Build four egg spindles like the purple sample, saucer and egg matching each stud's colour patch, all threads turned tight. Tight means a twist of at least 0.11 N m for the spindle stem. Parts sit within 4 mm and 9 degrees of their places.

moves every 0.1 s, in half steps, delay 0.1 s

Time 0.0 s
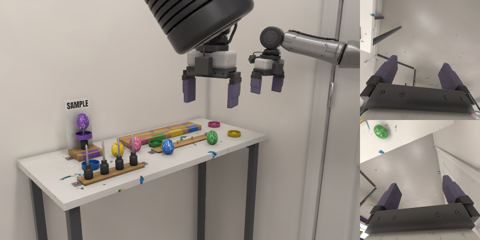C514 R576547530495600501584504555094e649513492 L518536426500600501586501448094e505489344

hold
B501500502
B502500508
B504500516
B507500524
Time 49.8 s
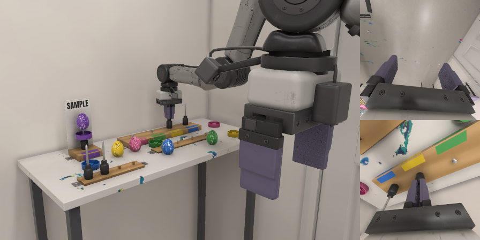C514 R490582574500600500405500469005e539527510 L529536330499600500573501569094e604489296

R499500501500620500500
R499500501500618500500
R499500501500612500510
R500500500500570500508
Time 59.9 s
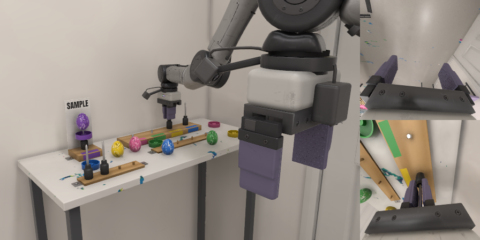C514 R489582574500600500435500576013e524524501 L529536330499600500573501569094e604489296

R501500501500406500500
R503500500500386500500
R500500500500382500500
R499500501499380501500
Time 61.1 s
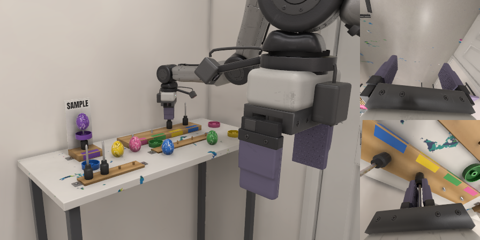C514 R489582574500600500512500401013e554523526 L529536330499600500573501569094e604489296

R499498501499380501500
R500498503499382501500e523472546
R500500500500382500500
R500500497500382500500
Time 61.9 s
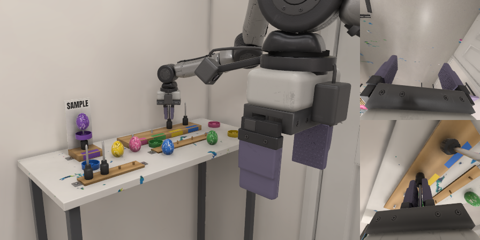C514 R489582574500600500600500498006e561512543 L529536330499600500573501569094e604489296

hold
hold
R500502500500510500500e498508491
R500502500500550500500e494520476
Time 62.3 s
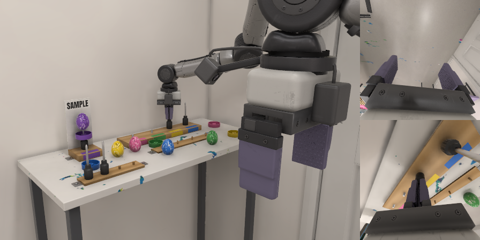C514 R489582574500600500600500496005e561512542 L529536330499600500573501569094e604489296

R499502499500594500500
R499502499500616500500
R499502499500622500500e481534450
R499502499500622500500
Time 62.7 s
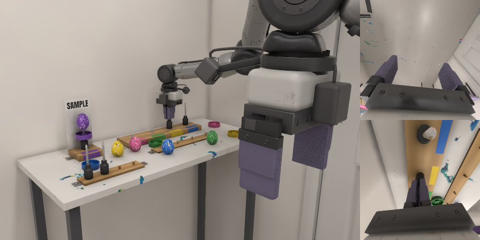C514 R490582574500600500569500428005e558519533 L529536330499600500573501569094e604489296

R499502499500622500500
R497502500500622500500e466528447
R497502500500622500500
R497502500500620500500
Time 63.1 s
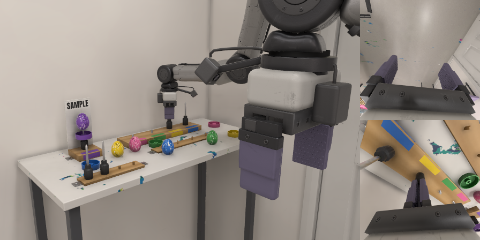C514 R490582574500600500487500401005e552525522 L529536330499600500573501569094e604489296

R499502501500620500500
R499502501500622500500
R499502501500622500500
R499502501500622500500e443504452
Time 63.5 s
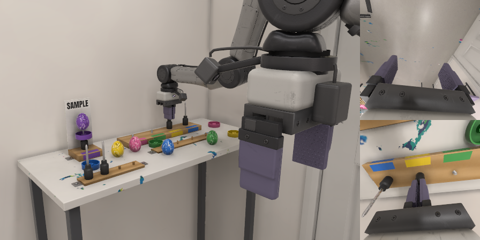C514 R490582574500600500415500448005e543527513 L529536330499600500573501569094e604489296

R499502501500622500500
R499502501500622500500
R499502501500622500500
R500502503500620500500
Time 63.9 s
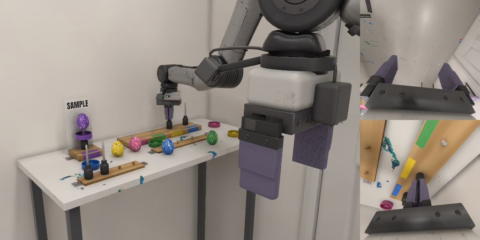C514 R489582574500600500406500534005e531526504 L529536330499600500573501569094e604489296

R500502503500612500520
R501502501500572500500
R501502501500528500500
hold
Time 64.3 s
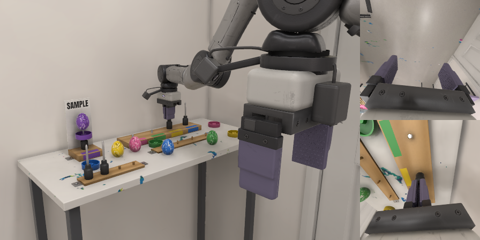C514 R489582574500600500436500577005e524525501 L529536330499600500573501569094e604489296

hold
R500500500
hold
hold
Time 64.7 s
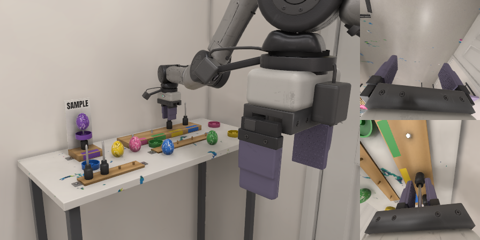C514 R489582574500600500437500577025e524524501 L529536330499600500573501569094e604489296

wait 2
R500500500500450500500
R500500500500402500500
R503502500500382500500
R500502500500382500500
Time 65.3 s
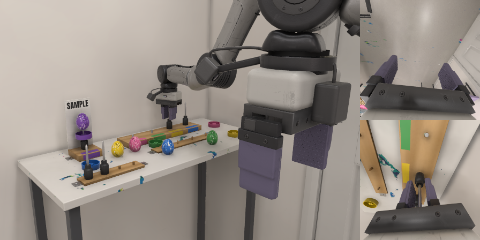C514 R489582574500600500405500531025e531527504 L529536330499600500573501569094e604489296

R499500501500380500500
R501500501499380501500
R501500501499382501500
R500500500500382500500
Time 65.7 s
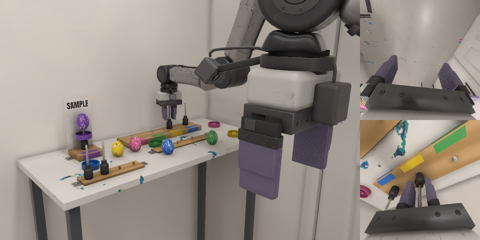C514 R489583574500600500411500454025e540527510 L529536330499600500573501569094e604489296

R500500500500380500500
R500500500499382501500
R500500500499382501500
R500500500500382500500e530480545
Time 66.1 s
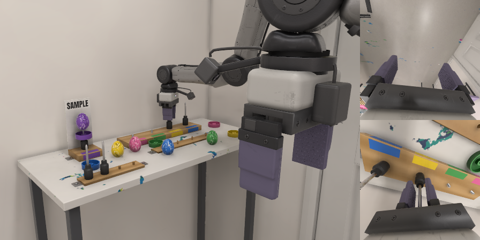C514 R489583574500600500490500400025e552524523 L529536330499600500573501569094e604489296

R499500501500382500500
R499500501500380500500
R501500501500380500500
R500500500499382501500e521472543
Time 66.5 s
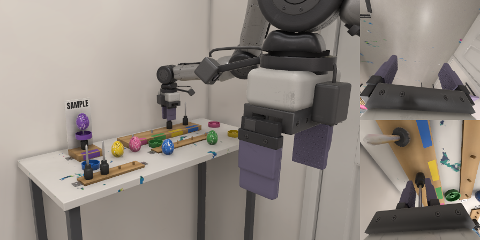C514 R489583574500600500564500423025e557520531 L529536330499600500573501569094e604488296

R500500500499382501500
R500500500500390500500
R501502501500430500500
R500504500500476500483
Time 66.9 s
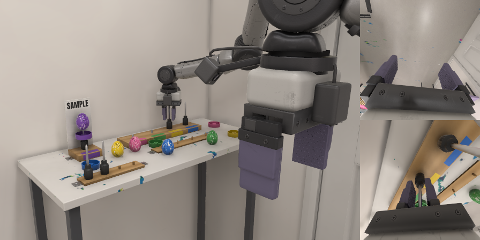C514 R489583574500600500600500497025e560512542 L529536330499600500573501569094e604489296

hold
hold
hold
hold
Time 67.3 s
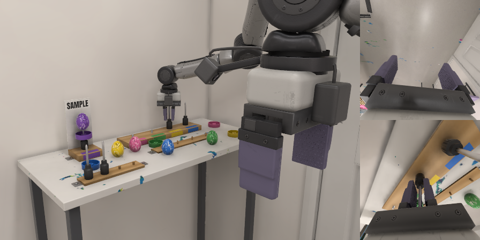C514 R489583574500600500600500498015e560512542 L529536330499600500573501569094e604489296

hold
R500502500499508501500
R499502499499550501500e495518477
R499502499500594500500
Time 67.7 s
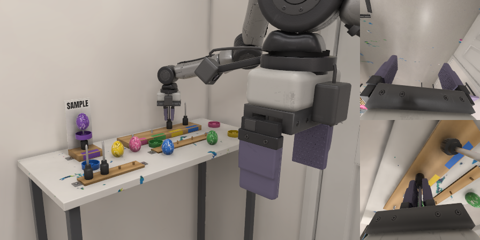C514 R490583574500600500600500491014e560512542 L529536330499600500573501569094e604489296

R499502499500616500500
R499502499500620500500e481534450
R499502501501620501500
R499502501501620501500
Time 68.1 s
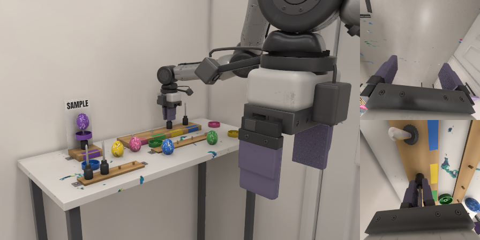C514 R490583574500600500551500414014e557520530 L529536330499600500573501569094e604489296

R499502501500622500500
R499502501501622501500e464524446
R499502501501622501500
R499502501500622500500
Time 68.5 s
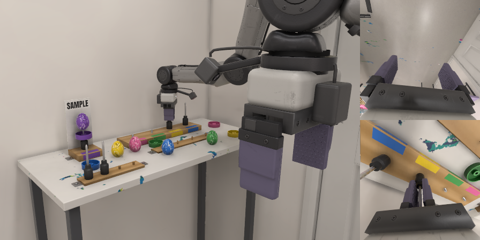C514 R490583574500600500465500406014e550525520 L529536330499600500573501569094e604488296

R499502501500622500500
R499502501501620501500
R499502501501620501500
R499502501500620500500
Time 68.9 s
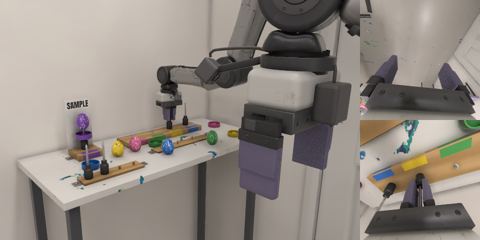C514 R490583574500600500405500467014e540527511 L529536330499600500573501569094e604489296

R499502501500622500500
R500502500500622500500
R499502499500624500500
R499502499500616500500
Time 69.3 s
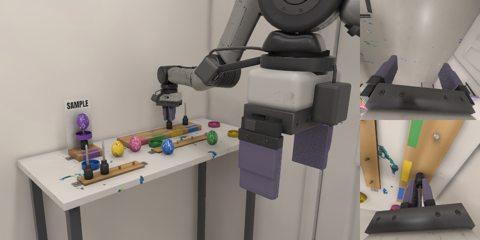C514 R490583574500600500415500553015e529526504 L529536330499600500573501569094e604488296

R499502499501574501500
R499502499501530501500
hold
hold
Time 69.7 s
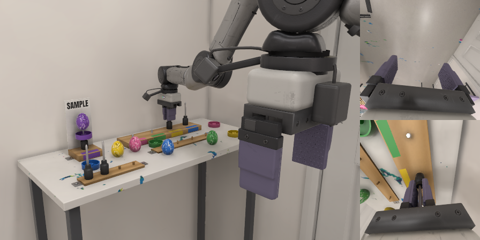C514 R490583574500600500436500577014e525525501 L529536330499600500573501569094e604488296

R499502499500502500514
hold
hold
hold
hold
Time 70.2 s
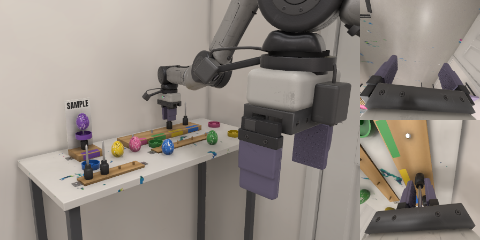C514 R489583574500600500437500577027e525525501 L529536330499600500573501569094e604488296

hold
R496496490500484500500
R488486475500454500500
R484478461500426500500
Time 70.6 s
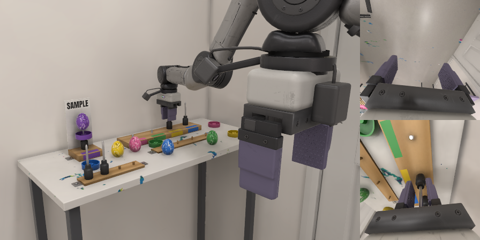C514 R488582572500600500426500567028e526526500 L529536330499600500573501569094e604489296

R480478448500408500500
R477484442499398499500
R475488439499396499500
R476488441500394500500
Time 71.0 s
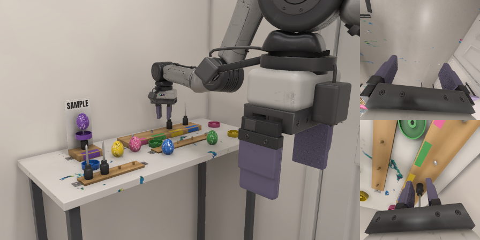C514 R483578560500600500400500500028e535529496 L529536330499600500573501569094e604488296

R475488439499394501500e538512498
R476490441499396501500
R473488441500396500500
R476490441500394500500
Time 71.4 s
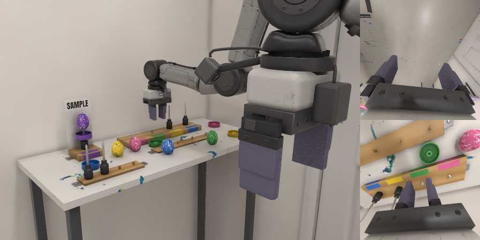C514 R478575546500600500430500429028e544531497 L529536330499600500573501569094e604489296

R476490441499394499500
R476490441499394499500
R473488441499394501500
R475490439499394501500
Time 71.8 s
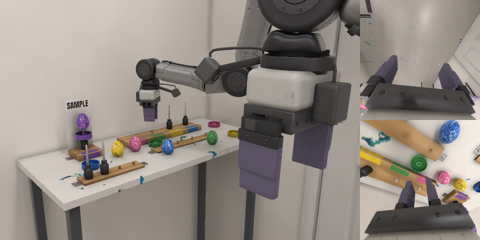C514 R473573533500600500502500400028e549531505 L529536330499600500573501569094e604489296

R475490439500394500500
R473490441500396500500e495486539
R473490443499396501500e488484538
R471490438499406501500e480486532
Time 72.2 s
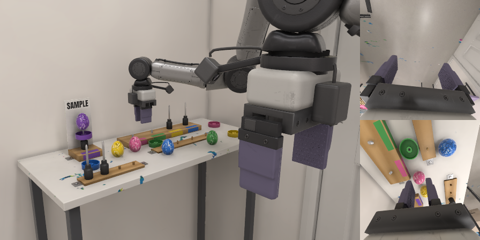C514 R467571520500600500573500432028e549528513 L529536330499600500573501569094e604489296

R468490429500424500500e469490517
R464488416500450500500e461496490
R459488405499478501500
R458490397
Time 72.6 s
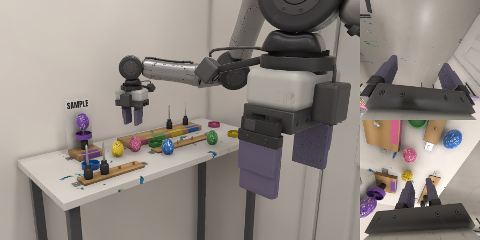C514 R461569505500600501594500465028e543527514 L529536330499600500573501569094e604489296

R458490397
R456490397
R456494397
R462500408
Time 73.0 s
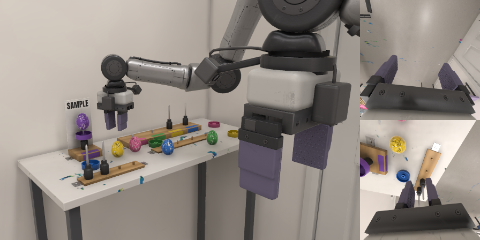C514 R450567480500600500594500465028e530527499 L529536330499600500573501569094e604488296

R470506425
R481508452
R491504478
hold
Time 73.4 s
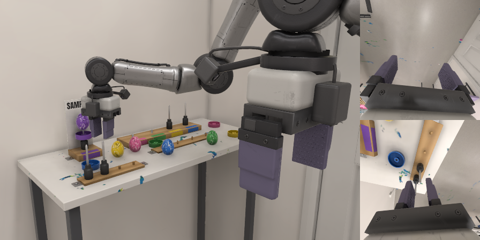C514 R446568468500600500594500465028e524526491 L529536330499600500573501569094e604488296

hold
hold
R501528501
R501554501
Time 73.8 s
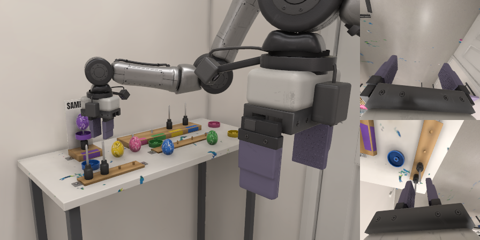C514 R446570468500600500594500465028e525526491 L529536330499600500573501569094e604488296

R503564500e502504487
R500560500500500500491e499502484
R499550499
R499534501
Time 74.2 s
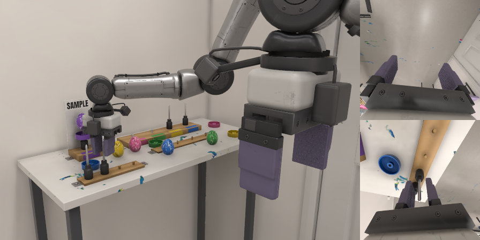C514 R446583468500600500594500465028e525527488 L529536330499600500573501569094e604488296

R500518500
hold
R500500500
R500500500500500500481
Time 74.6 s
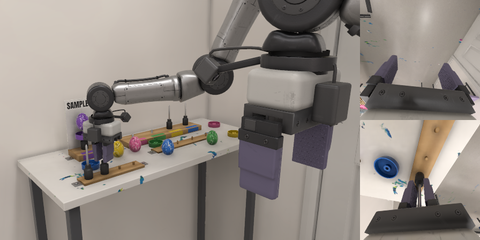C514 R446586468500600500594500465019e524527488 L529536330499600500573501569094e604489296

hold
R500500500
hold
hold
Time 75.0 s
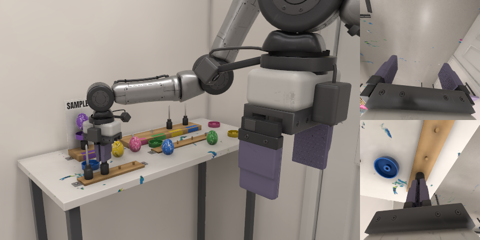C514 R446586468500600500594500465005e524527488 L529536330499600500573501569094e604489296

hold
R501476501500498500500
R501452507500496500500
R508442533500492500500
R517444560500492500500
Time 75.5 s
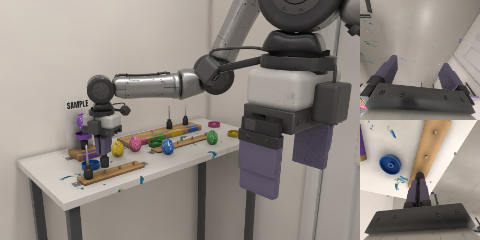C514 R447577471499600500595501468005e526527492 L529536329499600500573501569094e604489296

R526456585499490499500
R528468596500490497500
R529480601501490499500
R529488601500490500500e535492565
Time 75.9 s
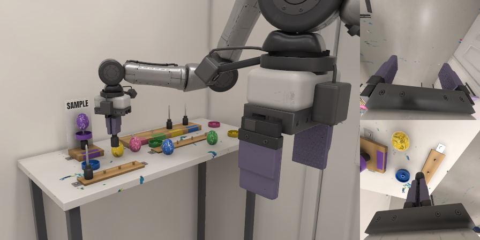C514 R452570491500600500597500475005e532526507 L529536330499600500573501569094e604489296

R530492602500490500500e537490561
R529494601500490500500
R529498603500490500500
R529500603500490500500
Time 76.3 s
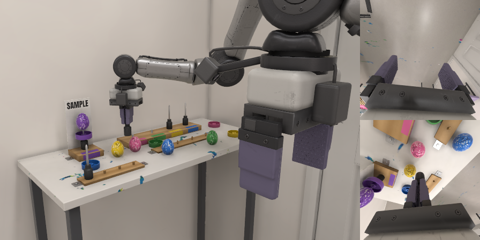C514 R459569513500600500598500482005e540523521 L529536330499600500573501569094e604488296

R530504602501490499500
R530506602501490499500
R530508602500492500500e530478545
R529510601500492500500e526478541
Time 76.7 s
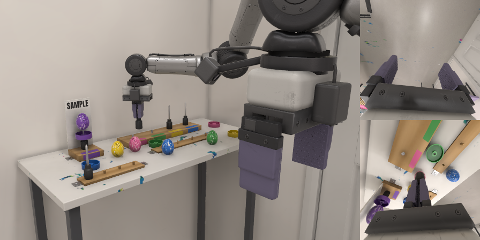C514 R465570535500600500599500489005e547518532 L529536330499600500573501569094e604489296

R529514601500490500500e522476539
R528516596501490501500e518476535
R524520580501492501500e510482526
R517522557501494499500
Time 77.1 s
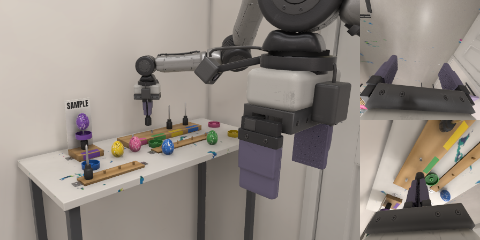C514 R471573553500600500600500496005e550514539 L529536330499600500573501569094e604488296

R508514530
R504504510
hold
hold
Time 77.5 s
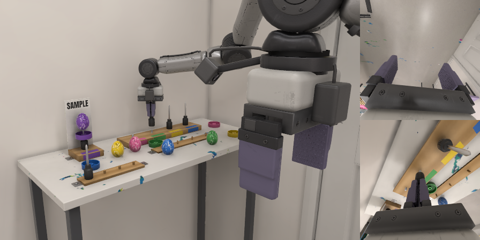C514 R473575559501600500600499498005e550512541 L529536330499600500573501569094e604489296

R499500499
hold
hold
R499502499
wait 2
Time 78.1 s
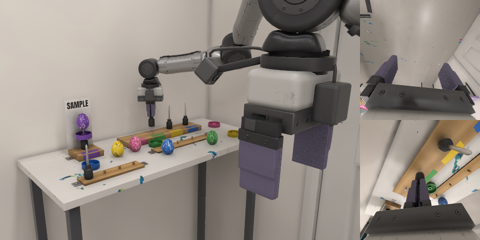C514 R472576559501600500600499498005e550512541 L529536330499600500573501569094e604489296

hold
R500500500499498501500
R500504500
R501508499500500500500
R501510499
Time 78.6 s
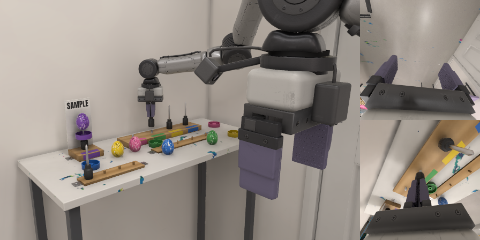C514 R472576559500600500600500499005e550513541 L529536330499600500573501569094e604489296

R501512499
R500512500
R500512500
R500510500
